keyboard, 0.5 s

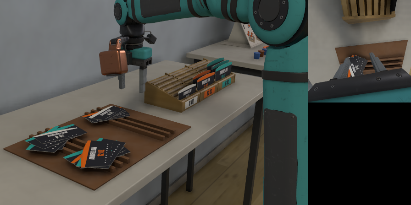R -58 346 1080, 1 100 0, 88 -1 -47, 59. Camera 430, 1 34 94, 100 -2 0

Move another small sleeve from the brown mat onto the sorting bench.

> a55 f35 s47 q1
